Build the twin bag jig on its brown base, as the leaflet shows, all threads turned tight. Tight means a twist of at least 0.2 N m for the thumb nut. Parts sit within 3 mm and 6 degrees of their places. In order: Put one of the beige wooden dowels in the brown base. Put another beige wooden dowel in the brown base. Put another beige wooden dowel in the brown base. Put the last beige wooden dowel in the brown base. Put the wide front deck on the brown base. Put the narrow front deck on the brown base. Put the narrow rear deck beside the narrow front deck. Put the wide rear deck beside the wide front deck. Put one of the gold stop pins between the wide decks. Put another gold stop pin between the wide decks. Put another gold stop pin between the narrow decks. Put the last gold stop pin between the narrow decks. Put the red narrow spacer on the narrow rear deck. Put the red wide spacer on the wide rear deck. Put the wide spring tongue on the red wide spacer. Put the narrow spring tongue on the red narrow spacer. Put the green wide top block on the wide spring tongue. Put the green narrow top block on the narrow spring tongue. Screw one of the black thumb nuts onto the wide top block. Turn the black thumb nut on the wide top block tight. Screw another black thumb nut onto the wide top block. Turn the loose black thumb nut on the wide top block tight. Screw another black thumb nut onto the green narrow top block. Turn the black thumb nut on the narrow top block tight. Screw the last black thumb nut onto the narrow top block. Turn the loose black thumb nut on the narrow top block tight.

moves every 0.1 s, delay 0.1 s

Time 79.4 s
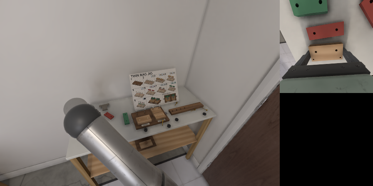C536 R413667372500600500597500523103e458564306

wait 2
R501491500
R503482501
R510470503
R517463507
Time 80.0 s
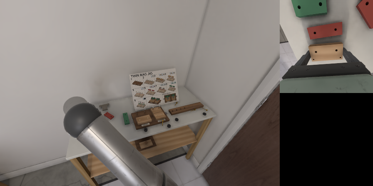C536 R415660372500600500597500523103e461560305

R527464510500499499500
R535470512
R541477514
R544484516500499500500
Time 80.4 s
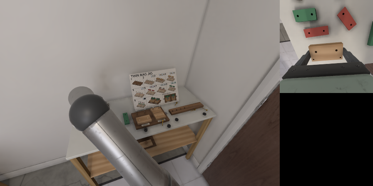C536 R429646377500600500597500524103e470551305

R545491517
R546495517
R547497517500499500500e516492507
R547499516
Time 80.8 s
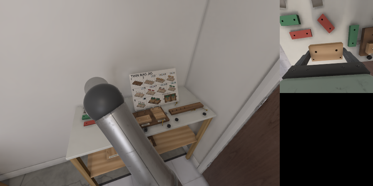C536 R447643384500600500597500525103e479546308

R547500516500499500500
R547500517
R547500517500499499500
R547499517
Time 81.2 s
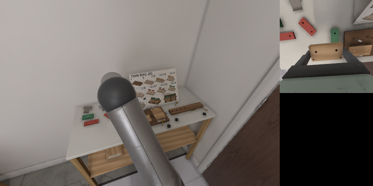C536 R471643392500600500596500527103e487544313

R547499517500499500500
R547500516
R546501516500499500500
R544501515e513504513
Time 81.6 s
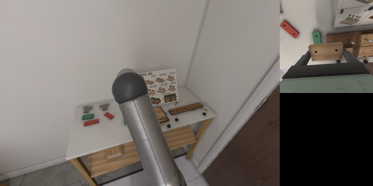C536 R490643398500600500596500528103e495544319

R532502512
R518503507
R508503503
hold
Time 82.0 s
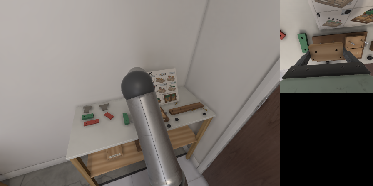C536 R502644403500600500596500529103e498545322

hold
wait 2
R500500500
R500502500
R500504500
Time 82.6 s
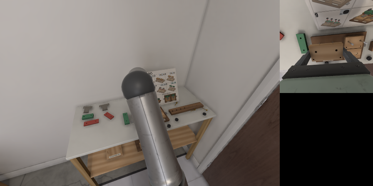C536 R502645403500600500596500529103e498545322

R500505500500499500500
R500505500
R500505500
R500505500
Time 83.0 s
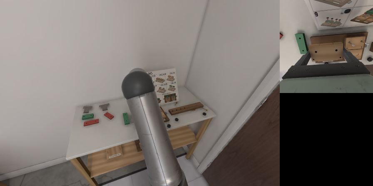C536 R502647403500600500595500530103e498546323

R500505500
R500505500
R501505500
R501505500
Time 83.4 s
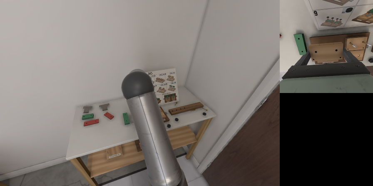C536 R502649403500600500595500530103e497547324

R500505500
R500505500
R500505500
R500505500
